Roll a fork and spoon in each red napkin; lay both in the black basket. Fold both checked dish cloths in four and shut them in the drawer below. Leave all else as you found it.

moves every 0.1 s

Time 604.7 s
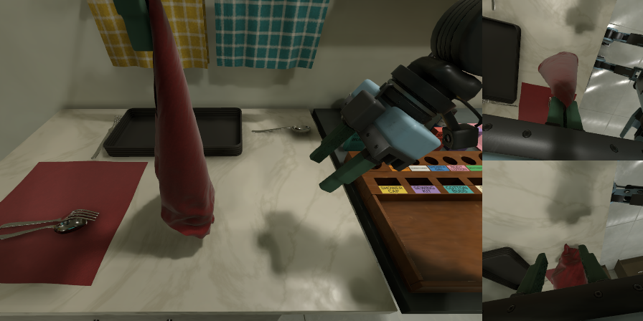C546 R535563306449586499500499400050e629534273 L484519308500600500500500400001e419493277 E500545

R491516502500500516500 L503495501
R492517502500500516500 L502495501
R492517501500500515500 L502495501
R492516501500501515500 L502495501
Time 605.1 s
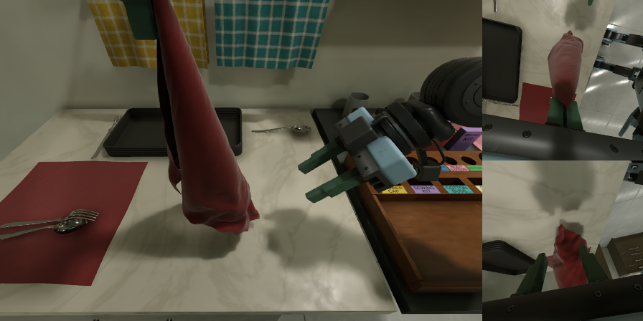C546 R531571307430572500500499400050e634544268 L485516309500600500500500400001e421492277 E500545

R491515501500501516500 L503495500
R491515501500500516500 L503496500
R492516502500499516500e504520491 L503496501
R493515502500500515500 L502495501
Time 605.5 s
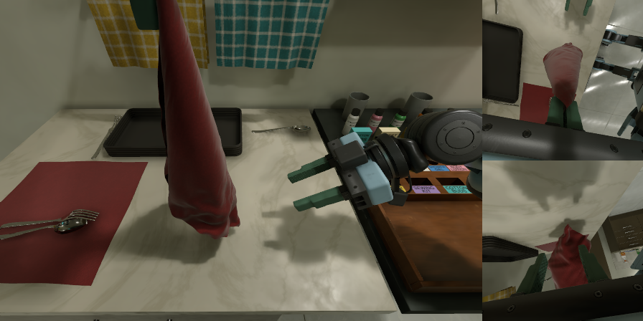C546 R528578308415553500500499400050e637554264 L486514309500600500501500400001e423492277 E500545

R496509501500500509500
R498503500500500504500 L500499500
R499500500
hold
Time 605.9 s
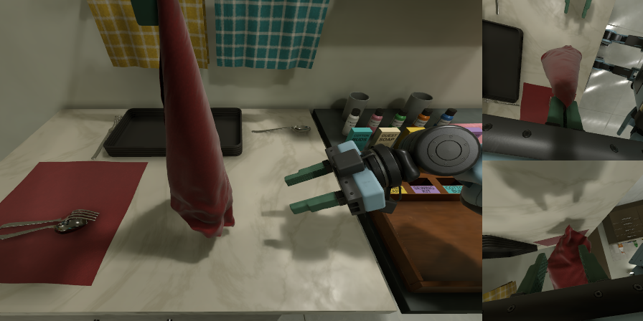C546 R527579308412548500500500400050e638557262 L486514309500600500500500400001e424491277 E500545

hold
hold
hold
hold
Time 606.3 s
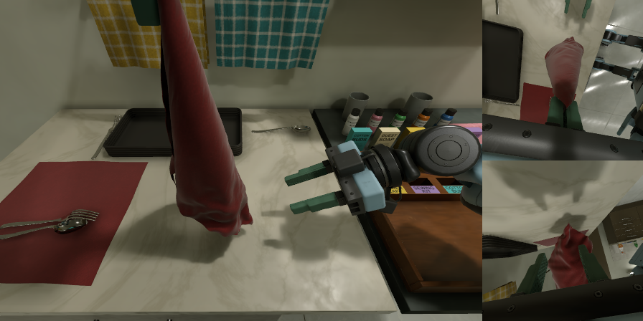C546 R527579308412548500500500400050e638557262 L486514309500600500500500400001e423491277 E500545

hold
hold
hold
hold
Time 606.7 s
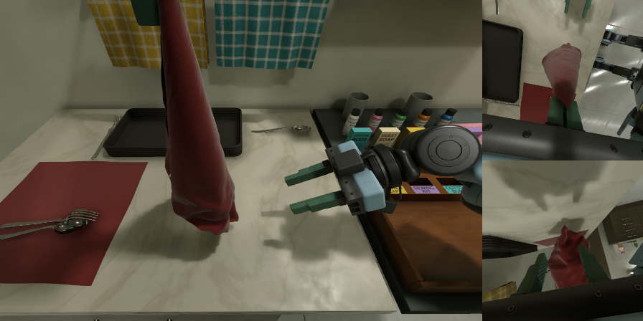C546 R527579308412548500500499400050e638557262 L486514309500600500500500400001e423491277 E500545

hold
hold
hold
hold
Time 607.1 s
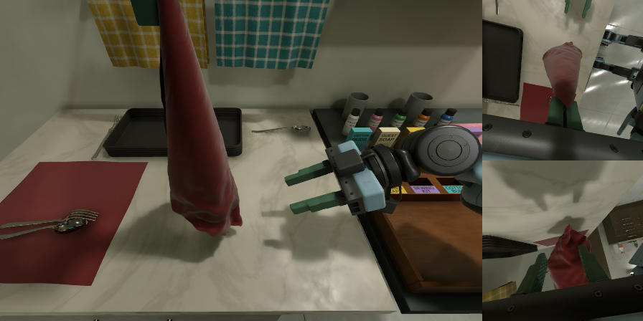C546 R527579308412548500500500400050e638557262 L486514309500600500500500400001e423491277 E500545

hold
hold
hold
hold
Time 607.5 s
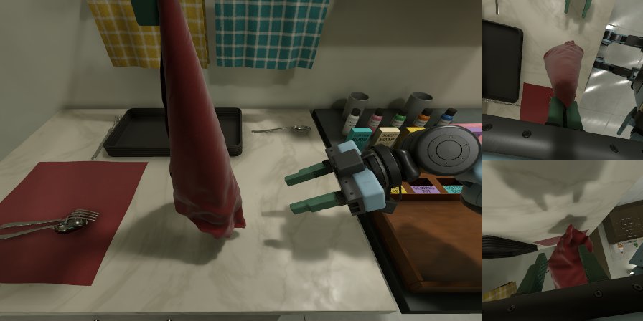C546 R527579308412548500500500400050e638557262 L486514309500600500500500400001e423491277 E500545

hold
hold
hold
hold
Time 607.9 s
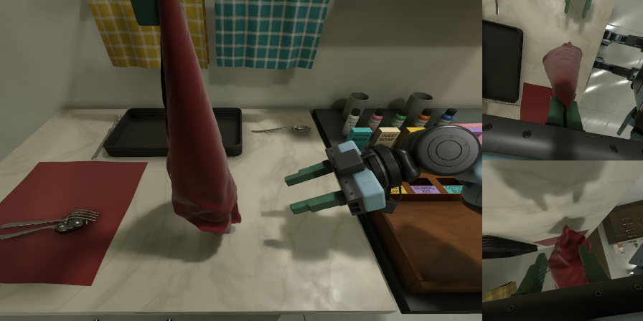C546 R527579308412548500500499400050e638557262 L486514309500600500500500400001e423491277 E500545

hold
hold
hold
hold
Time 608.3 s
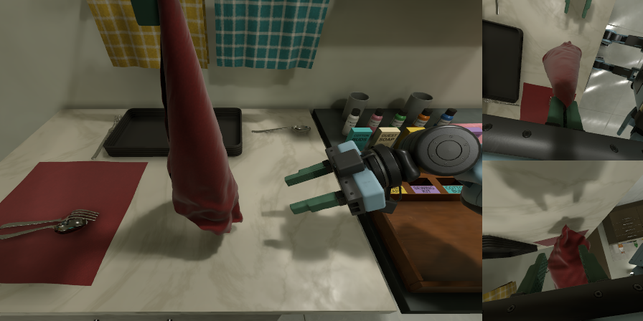C546 R527579308412548500500499400050e638557262 L486514309500600500500500400001e423491277 E500545

hold
hold
hold
hold
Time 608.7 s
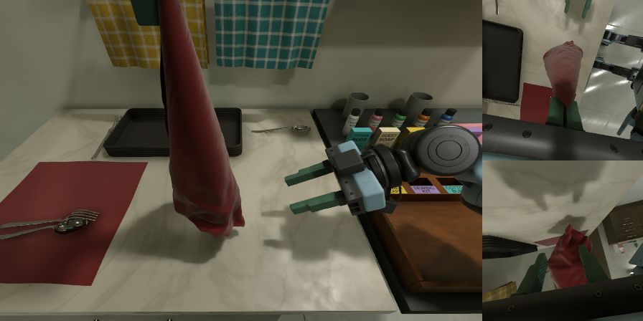C546 R527579308412548500500499400050e638557262 L486514309500600500500500400001e423491277 E500545

hold
hold
hold
hold
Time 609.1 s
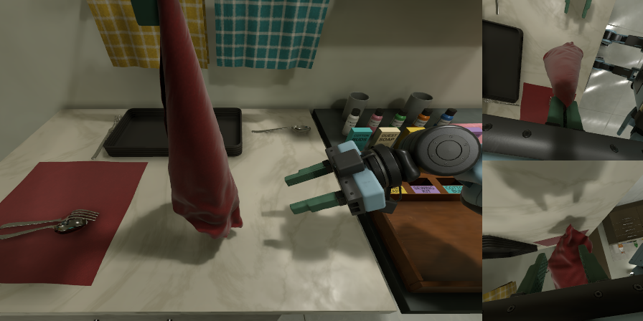C546 R527579308412548500500499400050e638557262 L486514309500600500500500400001e423491277 E500545

hold
hold
hold
hold
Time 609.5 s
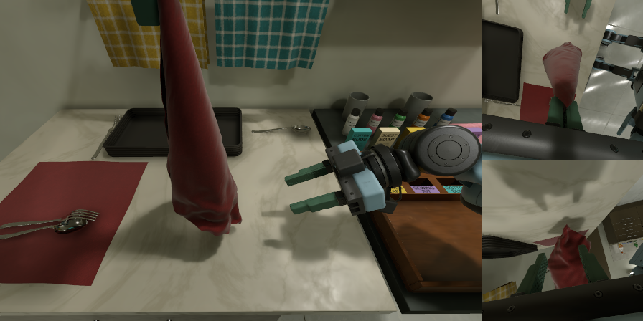C546 R527579308412548500500499400050e638557262 L486514309500600500500500400001e423491277 E500545

hold
hold
hold
hold
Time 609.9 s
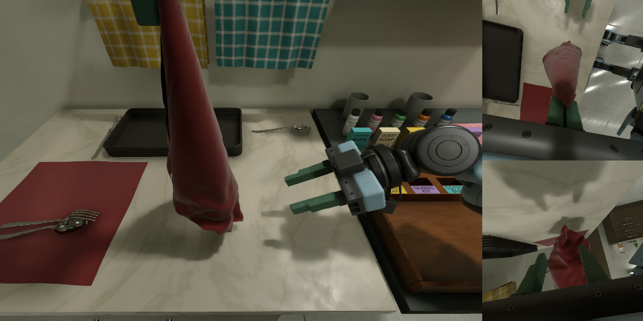C546 R527579308412548500500499400050e638557262 L486514309500600500500500400001e423491277 E500545

L502500500500492500500
L503500499500484500500
L504500498500482500500
L504500498500482500500
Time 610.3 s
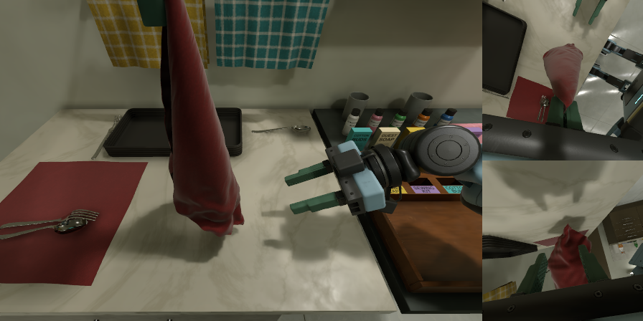C546 R527579308412548500500500400050e638557262 L487514309500600500522500403001e424490276 E500545

L504500499500481500500
L504500499500481500500e502493494
L503500498500481500500e502493493
L503499498500481500500
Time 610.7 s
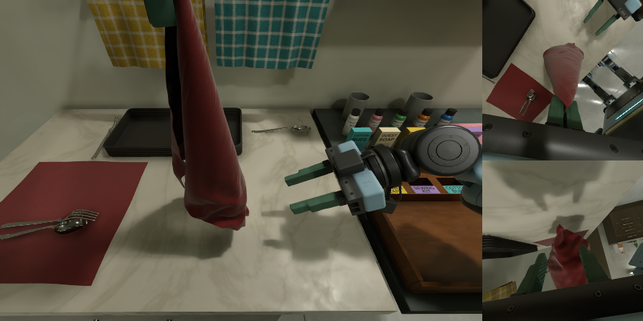C546 R527579308412548500500499400050e638557262 L489514308500600500549500413001e425487274 E500545

L503500499500482500500
L504500499500482500500
L504500498500481500500
L504500498500481500500e502502503
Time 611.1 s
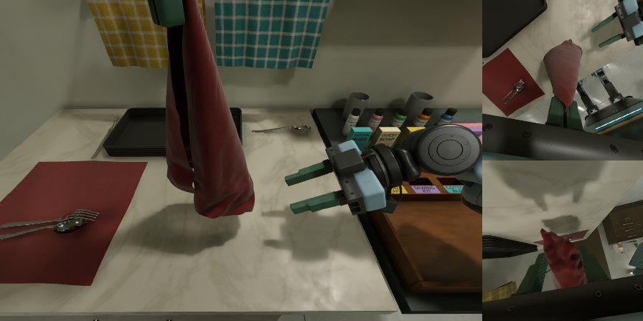C546 R527579308412548500500500400050e638557262 L490514307500600500572500431001e427485273 E500545

L504500499500482500500e501505506
L503500500500482500500e502506507
L503500499500481500500e502505506
L503500498500481500500e502506506
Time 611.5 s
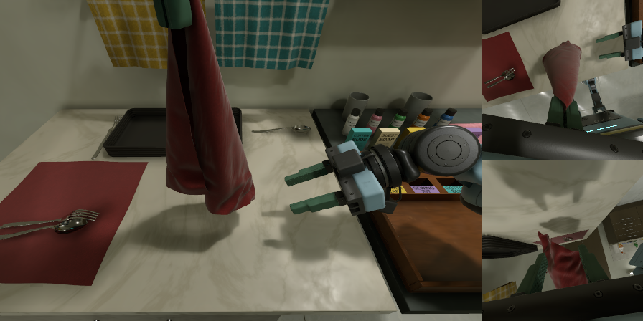C546 R527579308412548500500499400050e638557262 L492514307500600500588500453001e427488275 E500545

L503500498500482500500e502505505
L503500499500482500500e502506505
L502500499500482500500e502505505
L502500498500481500500
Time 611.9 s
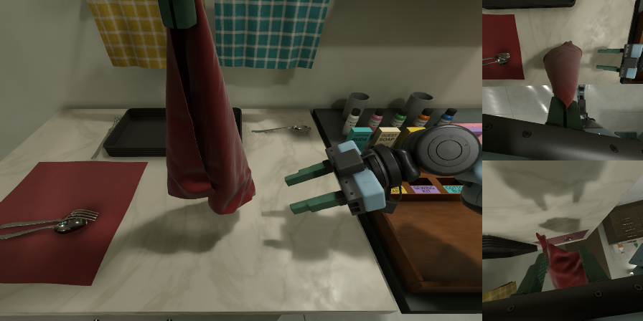C546 R527579308412548500500499400050e638557262 L493514306500600500598499479001e428490278 E500545

L502500498500481500500e502503504
L502500498500482500500
L502500499500482500500e502503503
L502499499500481501500
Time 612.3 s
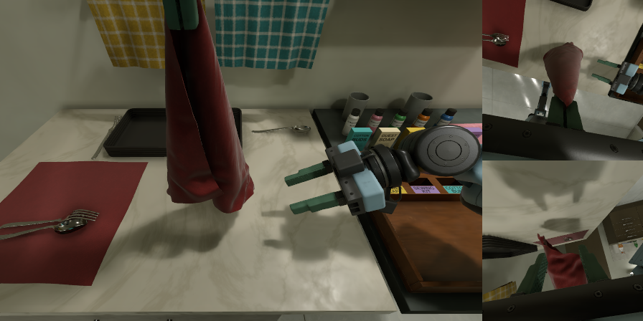C546 R527579308412548500500499400050e638557262 L494514305500600500600500508001e429491279 E500545

L502500499500481501500e503503503
L502500498500482500500e502505505
L502501499500482500500e502505504
L502500499500482500500e502504503
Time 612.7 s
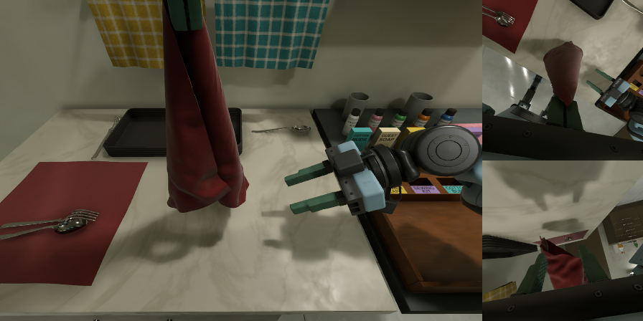C546 R527579308412548500500499400050e638557262 L495514305500600500594500535001e430492280 E500545

L502500499500481500500e502503503
L502500498500481500500e502503503
L502500498500482500500e502504503
L502500499500483500500
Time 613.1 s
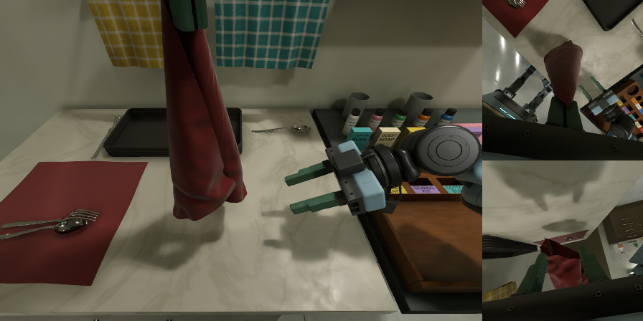C546 R527579308412548500500499400050e638557262 L496514304500600500580500560001e431494281 E500545

L501500500500489500500
hold
hold
hold
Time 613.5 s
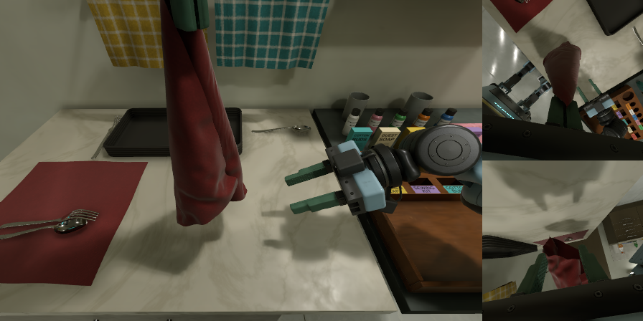C546 R527579308412548500500500400050e638557262 L496514304500600500576500565001e431494281 E500545

hold
hold
hold
hold
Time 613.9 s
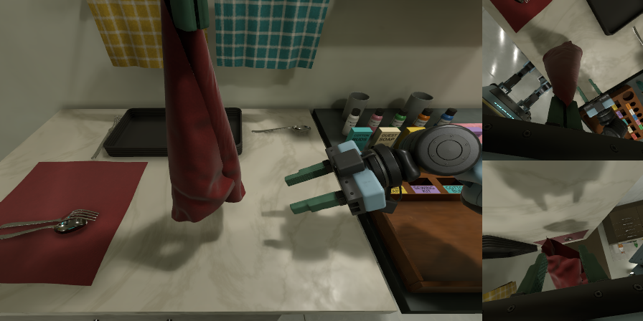C546 R527579308412548500500500400050e638557262 L496514304500600500576500565001e431494281 E500545

hold
hold
hold
hold
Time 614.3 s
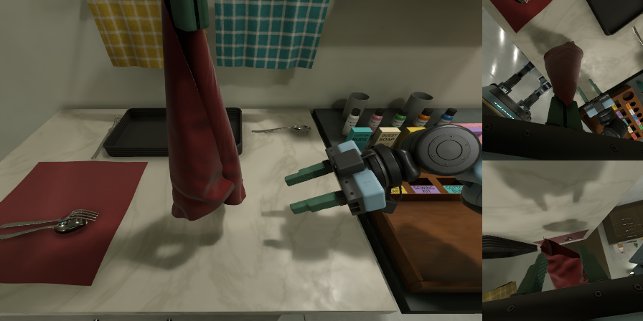C546 R527579308412548500500499400050e638557262 L496514304500600500576500565001e431494281 E500545

hold
hold
hold
hold
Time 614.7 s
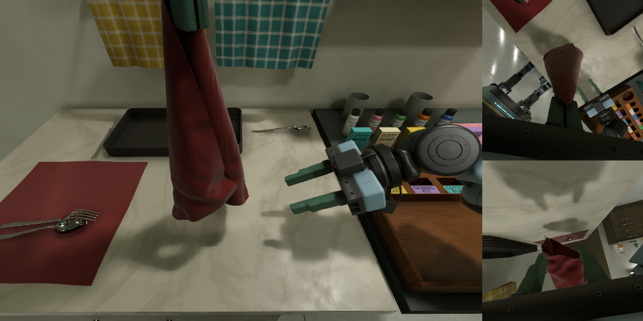C546 R527579308412548500500499400050e638557262 L496514304500600500576500565001e431494281 E500545

hold
hold
hold
hold
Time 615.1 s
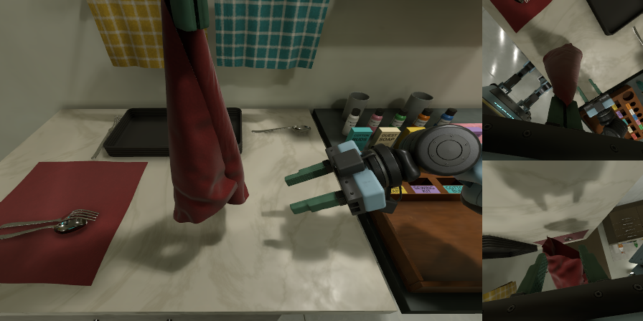C546 R527579308412548500500499400050e638557262 L496514304500600500576500565001e431494281 E500545

hold
hold
hold
hold
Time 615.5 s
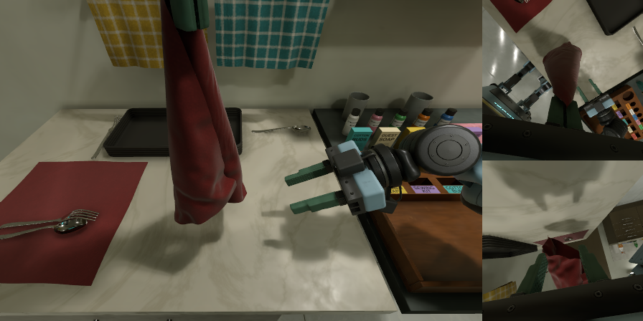C546 R527579308412548500500499400050e638557262 L496514304500600500576500565001e431494281 E500545

hold
hold
hold
hold
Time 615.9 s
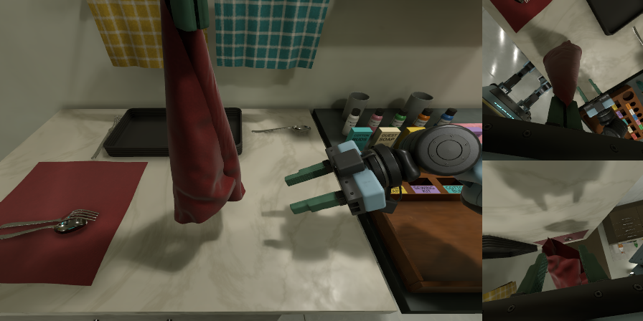C546 R527579308412548500500499400050e638557262 L496514304500600500576500565001e431494281 E500545

hold
hold
hold
hold
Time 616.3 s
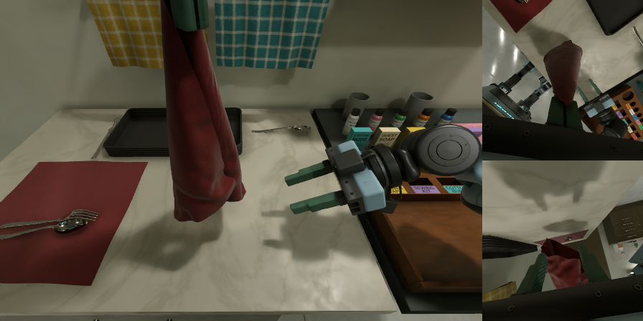C546 R527579308412548500500499400050e638557262 L496514304500600500576500565001e431494281 E500545

hold
hold
hold
hold
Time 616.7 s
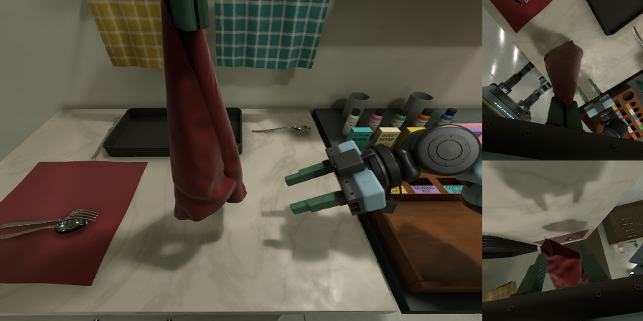C546 R527579308412548500500499400050e638557262 L496514304500600500576500565001e431494281 E500545

hold
hold
hold
hold
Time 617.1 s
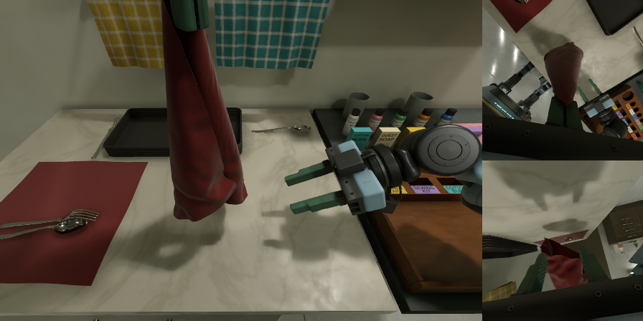C546 R527579308412548500500499400050e638557262 L496514304500600500576500565001e431494281 E500545

hold
hold
hold
hold
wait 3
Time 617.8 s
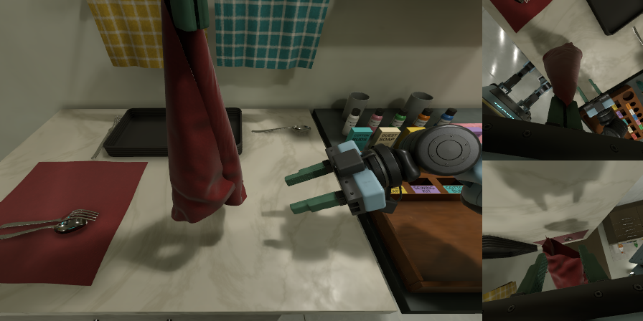C546 R527579308412548500500499400050e638557262 L496514304500600500576500565001e431494281 E500545

hold
hold
hold
hold
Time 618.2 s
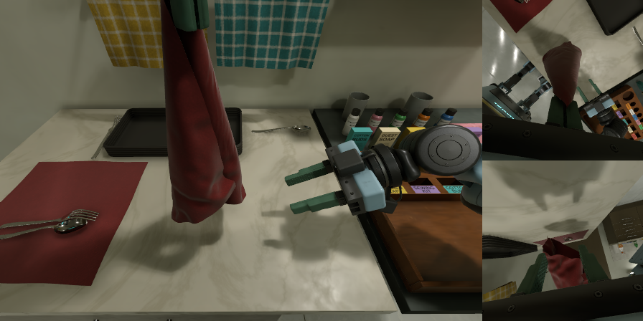C546 R527579308412548500500499400050e638557262 L496514304500600500576500565001e431494281 E500545

hold
hold
hold
hold
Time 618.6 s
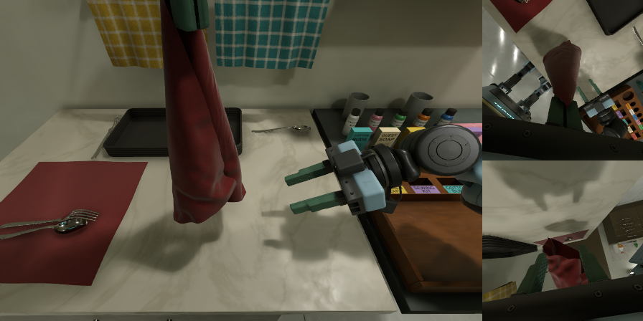C546 R527579308412548500500499400050e638557262 L496514304500600500576500565001e431494281 E500545

hold
R493494497496501501496
R487487495491501503491
R484485494490501504500
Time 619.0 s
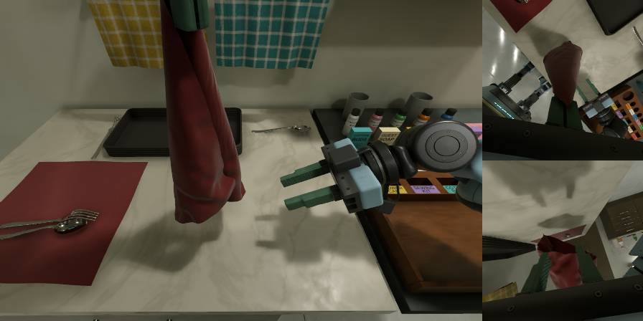C546 R524575307411545497499491400041e637557264 L496514304500600500576500565001e431494281 E500545

R483485495490501504496
R483485494490500503500
R484485494490500503495
R484485495490501504500e492497510
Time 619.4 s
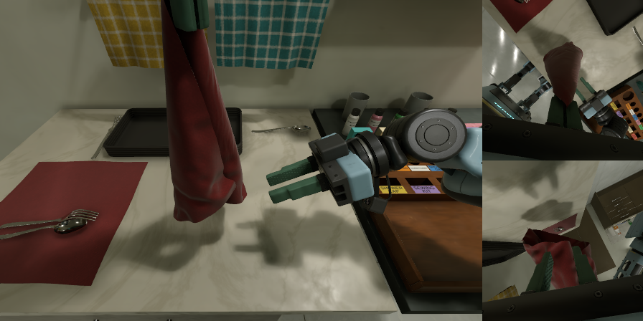C546 R516569304409540491499476403032e633557269 L496514304500600500576500565001e431494281 E500545

R484485495490501504496e492496510
R484485495490501504500e493497509
R486487495491501503500
R491492497495501502500
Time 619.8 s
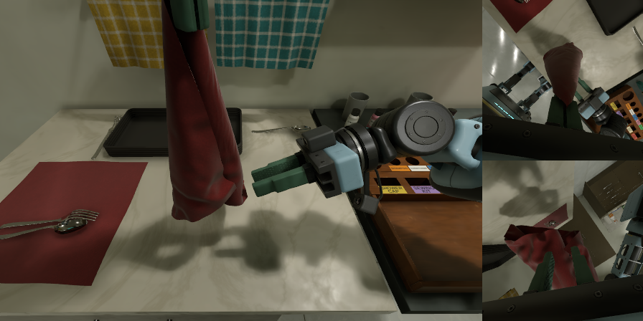C546 R510563302407534487499463407028e629555273 L496514304500600500576500565001e431494281 E500545

hold
hold
hold
hold
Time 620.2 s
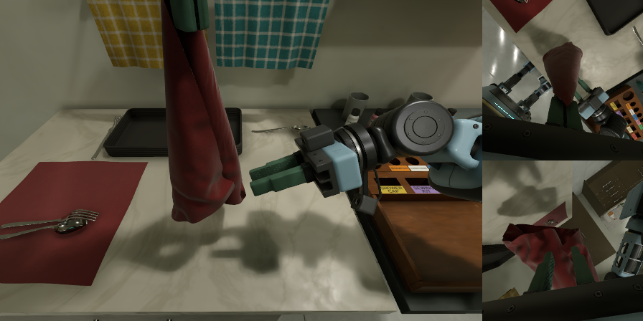C546 R509563302406533487499462407028e629555273 L496514304500600500576500565001e431494281 E500545

hold
hold
hold
hold
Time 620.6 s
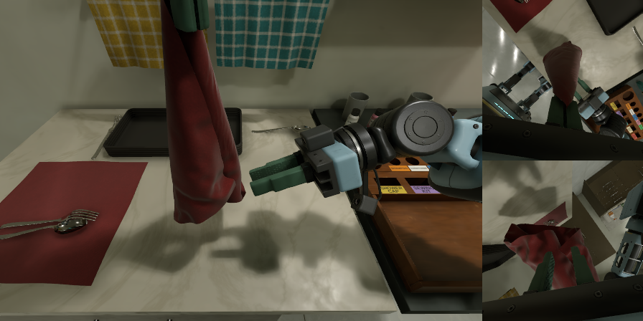C546 R509563302406533487499462407028e629555273 L496514304500600500576500565001e431494281 E500545

hold
hold
hold
R495501499500500500503
R489503497500500500504
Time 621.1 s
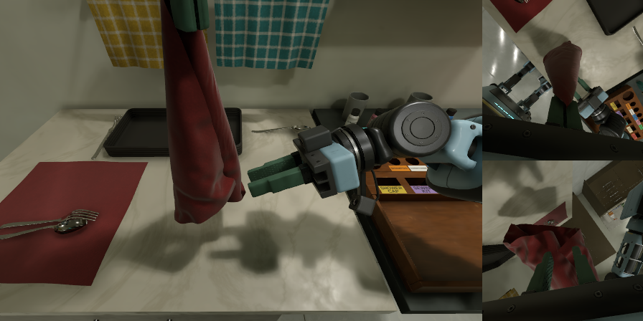C546 R508563302407533487499462407032e629555274 L496514304500600500576500565001e431494281 E500545

R486504497 L500500500
R486504497
R487504497
R488503498
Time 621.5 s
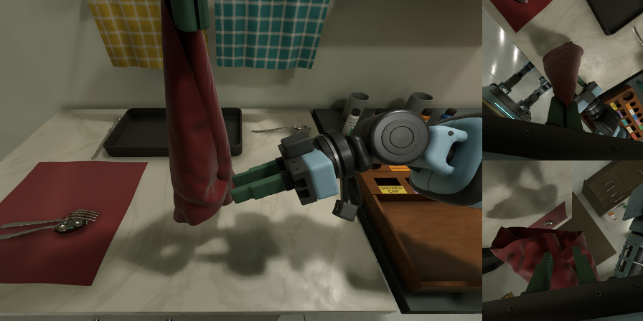C546 R502565300407533487499462407032e625556277 L496514304500600500576500565001e431494281 E500545

R493502499500500500503
R497501499500500500503
hold
R500500500500500500465
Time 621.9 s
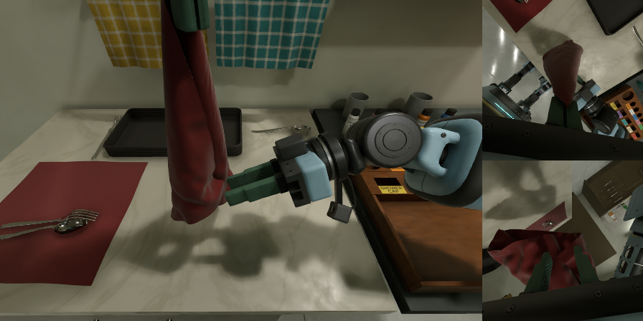C546 R501565300407533487499462407034e624556278 L496514304500600500576500565001e431494281 E500545

hold
hold
hold
hold
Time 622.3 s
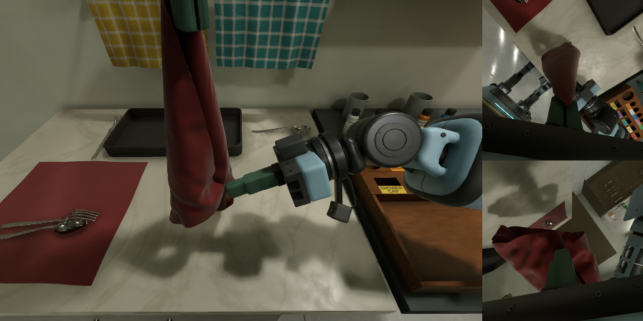C546 R501565300407533487499462407000e624556278 L496514304500600500576500565001e431494281 E500545

hold
hold
hold
hold
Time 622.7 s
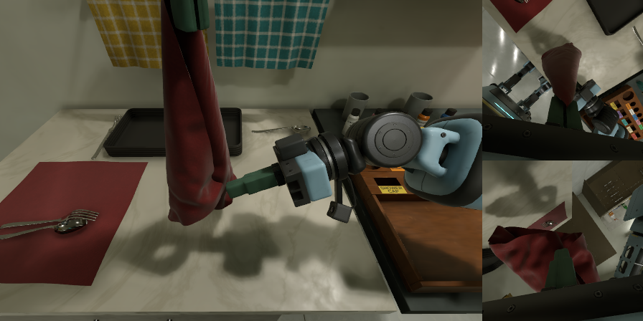C546 R501565300407533487499462407000e624556278 L496514304500600500576500565001e431494281 E500545

hold
hold
hold
hold
